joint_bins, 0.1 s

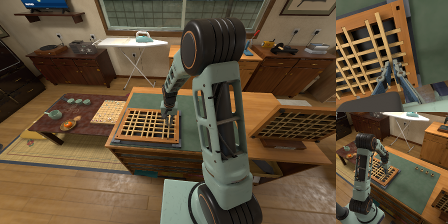R joints -22 33 1 111 0 36 22, 456 174 74, 0 0 -100, 1 -100 0, 9. Torso joints 340. Base. Head 5 48. Camera -1 142 695, 67 6 -74, 9 -100 0

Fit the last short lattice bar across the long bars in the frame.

128 129 128 128 128 127 128 0 128 128 128 128 128 128
